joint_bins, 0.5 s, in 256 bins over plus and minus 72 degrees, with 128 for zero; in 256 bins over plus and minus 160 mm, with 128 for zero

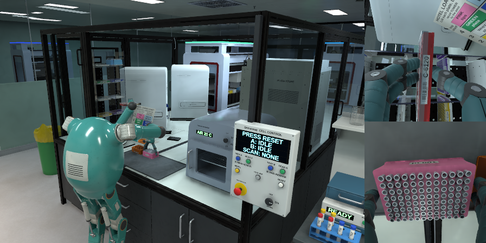R joints 76 35 -68 69 78 -83 -22, 546 -126 45, 1 1 -100, 33 94 1, 126, tips 0 -76 145, 12 75 147, -12 75 146. L joints 71 -11 -10 88 -61 -93 38, 607 100 448, 80 58 -13, -8 -12 -99, 12, tips 0 14 144, 12 -14 146, -12 -15 146. Torso joints 486. Base. Camera -1442 -1201 938, 90 35 -26, 37 -93 1

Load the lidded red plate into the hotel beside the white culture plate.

128 128 128 128 128 128 128 255 128 128 128 128 128 128 128 128 128 156 139 143 92 123 125 138 1 128 128 128 128 128 128 128 128 128 128 128 128 128
